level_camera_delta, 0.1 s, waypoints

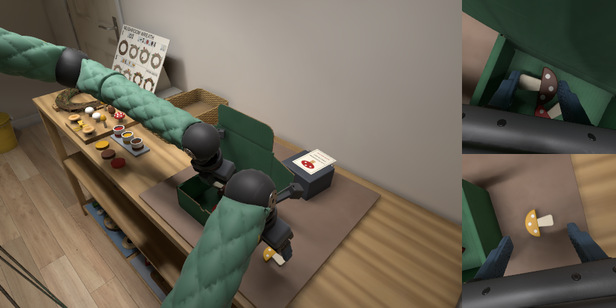R 88 550 415, 27 93 24, 66 0 -75, 80. L -28 579 636, 20 93 31, 84 0 -54, 55. Base. Camera 643, 0 59 80, 100 0 0

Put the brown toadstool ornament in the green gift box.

R499500501500501501500 L500523501500500500494 B500500500
